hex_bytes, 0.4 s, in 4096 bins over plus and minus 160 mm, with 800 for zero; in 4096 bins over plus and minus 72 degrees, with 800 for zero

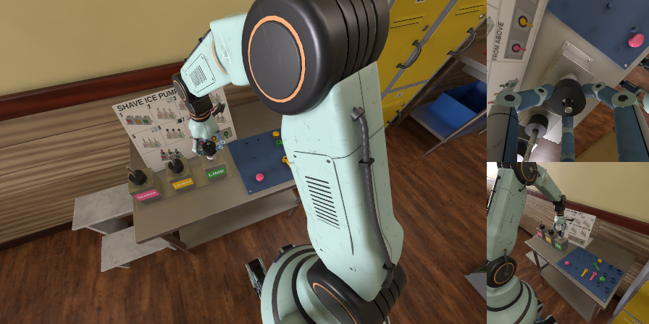R -124 531 414, 0 100 0, 42 0 -91, 43, tips 0 -30 146, 26 15 146, -25 14 146. Base. Head -21 57. Camera 703, 0 84 55, 100 0 0

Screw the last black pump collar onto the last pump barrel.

80881183F800800800CD4800800800800800800800800800800800800800800
